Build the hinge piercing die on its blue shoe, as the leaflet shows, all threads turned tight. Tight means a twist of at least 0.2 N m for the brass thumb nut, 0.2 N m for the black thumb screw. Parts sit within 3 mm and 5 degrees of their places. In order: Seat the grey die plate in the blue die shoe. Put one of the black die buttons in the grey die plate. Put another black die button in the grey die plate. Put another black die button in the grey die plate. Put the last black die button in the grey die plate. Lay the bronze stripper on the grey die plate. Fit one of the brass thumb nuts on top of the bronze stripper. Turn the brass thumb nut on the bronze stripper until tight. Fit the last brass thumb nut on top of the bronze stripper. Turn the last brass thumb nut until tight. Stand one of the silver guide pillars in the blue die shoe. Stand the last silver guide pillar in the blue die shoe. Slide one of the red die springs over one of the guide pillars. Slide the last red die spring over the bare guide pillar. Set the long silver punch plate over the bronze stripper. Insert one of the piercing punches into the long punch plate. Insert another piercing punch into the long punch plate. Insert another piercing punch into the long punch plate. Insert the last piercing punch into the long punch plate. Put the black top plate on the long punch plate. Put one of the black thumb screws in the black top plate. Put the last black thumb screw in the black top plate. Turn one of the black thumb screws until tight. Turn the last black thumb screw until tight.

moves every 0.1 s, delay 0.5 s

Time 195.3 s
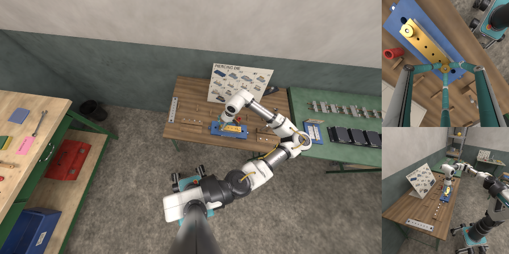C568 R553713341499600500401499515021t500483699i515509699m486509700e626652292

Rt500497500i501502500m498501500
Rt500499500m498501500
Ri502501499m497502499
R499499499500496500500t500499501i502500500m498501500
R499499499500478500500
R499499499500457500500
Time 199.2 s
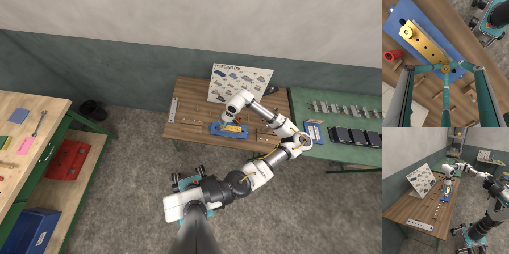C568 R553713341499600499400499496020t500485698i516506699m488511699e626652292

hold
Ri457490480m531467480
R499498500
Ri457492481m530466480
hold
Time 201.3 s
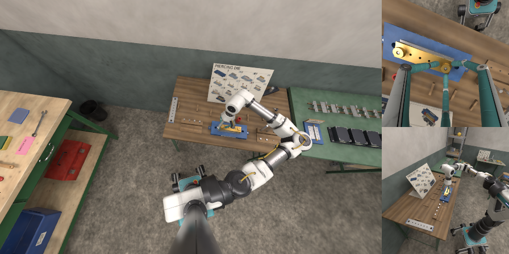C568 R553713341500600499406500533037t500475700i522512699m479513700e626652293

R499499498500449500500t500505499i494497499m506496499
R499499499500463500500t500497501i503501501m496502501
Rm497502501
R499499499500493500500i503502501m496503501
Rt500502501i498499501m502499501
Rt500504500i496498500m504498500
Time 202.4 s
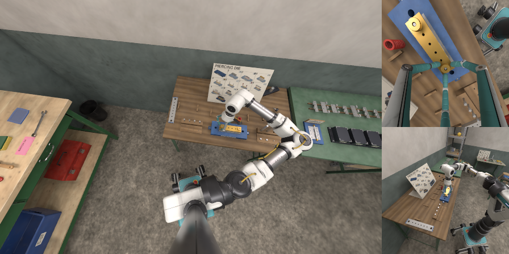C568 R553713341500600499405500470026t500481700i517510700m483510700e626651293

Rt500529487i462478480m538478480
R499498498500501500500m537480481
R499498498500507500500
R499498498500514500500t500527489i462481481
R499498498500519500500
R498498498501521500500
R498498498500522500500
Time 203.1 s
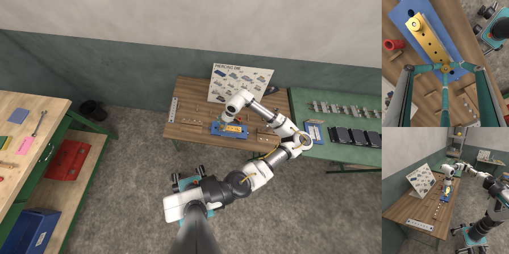C568 R553713341500600499405500470020t500485698i516508699m486507699e626651292

R498497498500522500500i460485481m535476481
R498498498500523500500i459488482m534475481
R498498498500523499500t500526490i458491482m533473481
R498497498500523499500i457493482m532471481
R498497499500521500500i457495482m531469481
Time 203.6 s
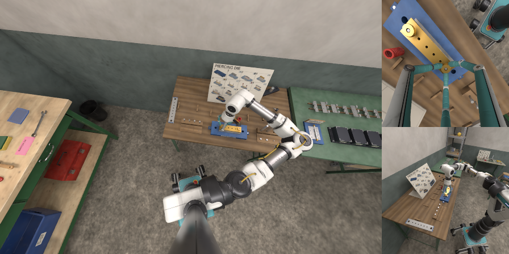C568 R553713341500600499400499491020t500485698i517505699m487510699e626651292

R498498499500515500500i456498482m529467481
Ri457500483m528465481
R498498501i459503483m528463480
hold
Ri459503483m527461480
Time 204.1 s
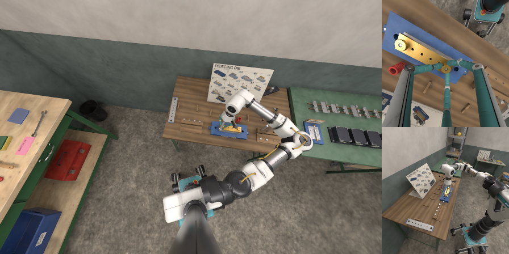C568 R553713341500600499403500523020t500485698i517500698m490514699e626652292

hold
Rt500513496i480497493m517483492
R499498502501501500500t500501500i500498500m501501500
Rt500499500i501499500m500501500
R499498501t500499500i501500500m498501500
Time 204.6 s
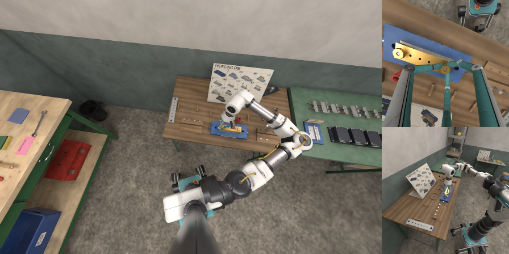C568 R553713341500600499405500532019t500485698i513503698m488514699e626652293

Rt500499499i500501499m497500500
Rt500499499i500502499m497501500
Rt500494500i504507500m494500500
Rt500492501i505510501m494499500
Rt500494501i504509501m495497500
Rt500499501i501504501
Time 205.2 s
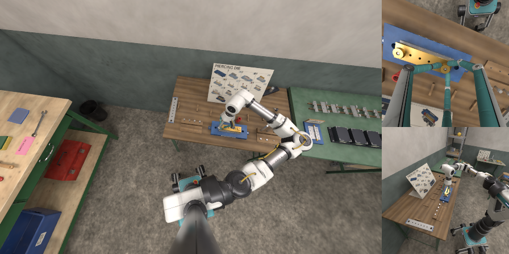C568 R553713341500600499406500533024t500482699i517502699m487515699e626652293

Ri499500500
Ri499499500
hold
hold
R500499499500482500500t500502499i498499499m502498499
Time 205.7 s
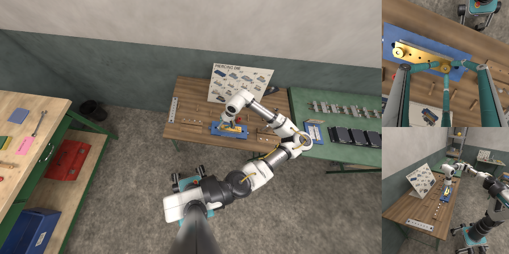C568 R553713341500600500406500533038t500474699i522513699m479514699e626652292

R500499499500464500500t500507498i490494497m509494497
R499499499500450500500t500502499i497498499m503498499
R499499498500449500500t500507499i491495498m509494498
R499499498500462500500t500497502i503502502m496502502
Ri504502502
Ri506502502m495504502
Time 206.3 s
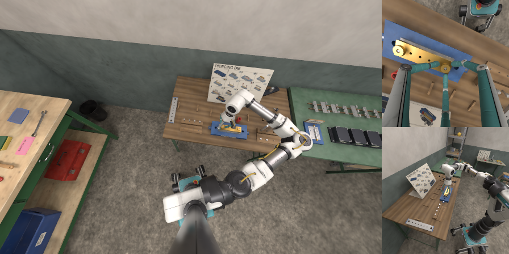C568 R553713341500600499401500510026t500480698i517510698m484509698e626652292

R499498499t500502500i499498500m502500500
Rt500506500i495497500m505498500
hold
Rt500505500i495497500m504497500
Rt500506498i493496497m507496497
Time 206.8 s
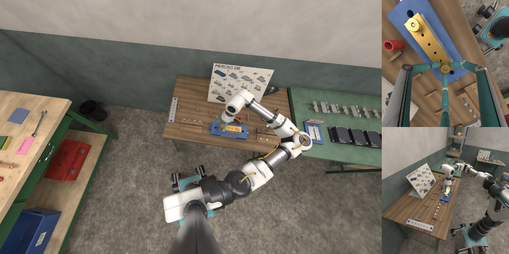C568 R553713341500600499405500469033t500477700i520512700m480511700e626652292

Rt500517494i479488491m521488491
Rt500527488i466481483m534480483
Rt500530487i463479481m537478481
R499498499500501500500i463480481m537479481
R498498499500507500500t500527489
R498498499500514500500m538480481
R498498499500519500500
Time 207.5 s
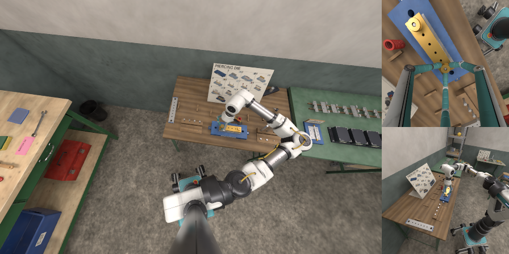C568 R553713341500600499405500470021t500484699i515508699m485509699e626652292

R498498499500521500500
R498498499500522500500i461484481m536477481e502496497
R498498498500522500500i459486481m534476481
R498498498500523500500i458489481m532474481
R498498498500523500500
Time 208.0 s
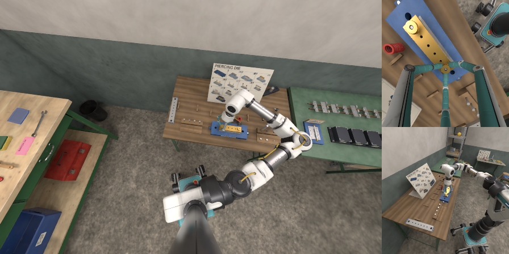C568 R553713341500600499402500482020t500485698i516506699m486510699e626652292

R498498498500523500500i457493481m531470481
R498498498500521500500i456495481m529469482
R497497498500515500500i455497481m528466481
R497497499501509500500i456499481m526464481
Ri458502483m527463481
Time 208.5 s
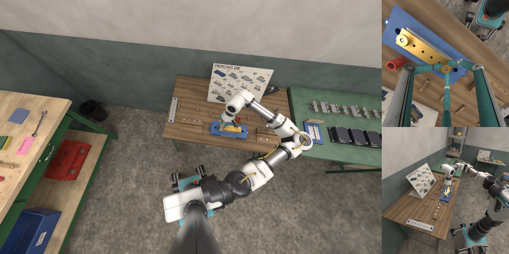C568 R553713341500600499401500517020t500486698i517501699m490514698e626652292

Ri458504483m527461480
hold
R499498502i459502483m526460480
Rt500514495i479497493m517482492
Rt500501500i500499500m501500500
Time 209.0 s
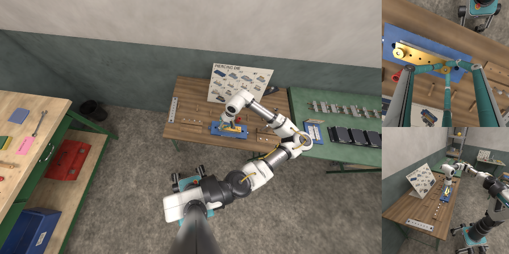C568 R553713341500600499405500532019t500486698i514500698m489515699e626652292

Rt500499500i501500500m499501500
Rt500499500i500501500
Rt500499499i500502499m497500500
Rt500498499i500502499m497501500
Rt500494500i504507500m494500500
Rt500492501i504510500m494498500
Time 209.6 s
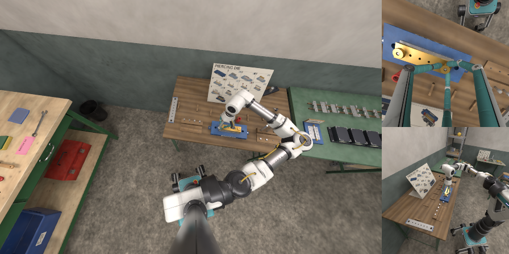C568 R553713341499600499406500533023t500483699i517502699m488516699e626652293

Rt500496501i504509501m495497500
Rt500499501i501504501
Ri500500501
Ri499499500m499499500
hold
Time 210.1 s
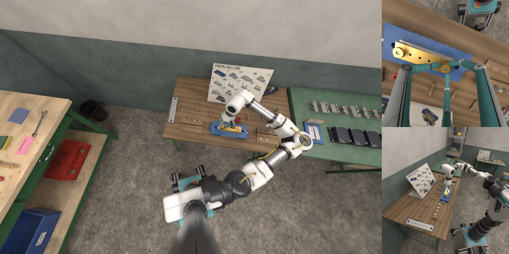C568 R553713341499600500406499533034t500476698i521509699m482515699e626652292

hold
R500489499
R502478498t500502500i498499500m502499500
R510465498500497500500t500503499i495498499m504497499
R522460497500494500500t500513497i484491495m516491495
R537465497500488500500t500501500i498499500m502499500
R550474496500483500500t500509498i489494497m511494497
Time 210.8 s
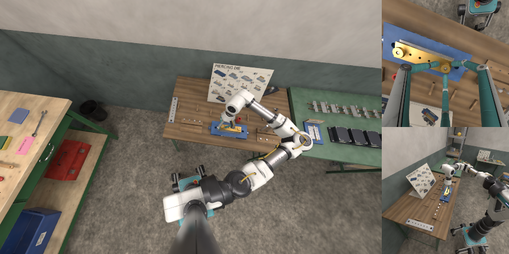C568 R553713341499600500406500533037t500475699i522512699m479512699e626651292

R559484495500479499500t500494502i508504503m492505503
R565490494500477499500
R567492494500477499500
R567493495500477500500
R567493495500478500500
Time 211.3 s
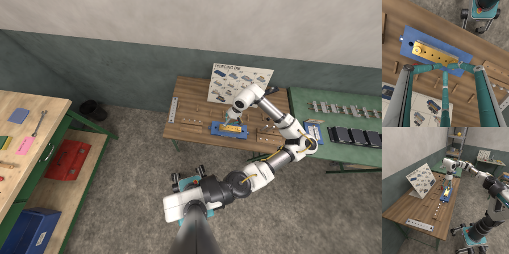C568 R564699341499600500402499522018t500482698i513508698m487507697e630648285

R566493495500477499500e509497461
R567493495501477499500e506499467
R566493495501477499500
R566493495501478499500
R563494494501479499500
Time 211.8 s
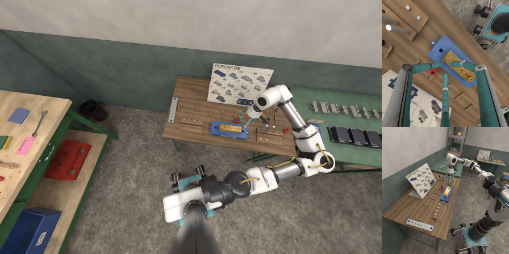C568 R594696339499600499401499486030t500478699i518510699m481511699e636645265

R550500495500483499500
R534506496500488499500
R517507498
hold
hold
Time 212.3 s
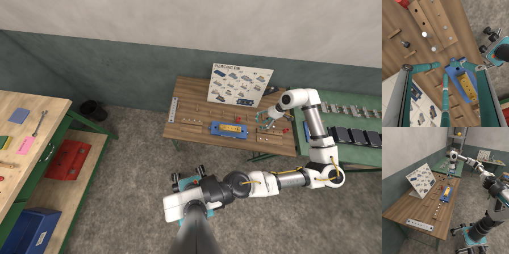C568 R622694337499600500410499456030t500478699i518510699m481511699e638644253

hold
hold
R499506499
R498515499
R498528499
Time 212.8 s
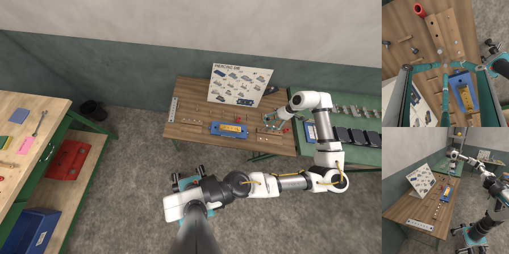C568 R628696336500600500414500449030t500478699i518510699m481511699e638644250

R499537499e500502496
R499540499e500503496
R499536499e500503497
R499527499e500501498
R499519498e500500499
R499511498e500500500
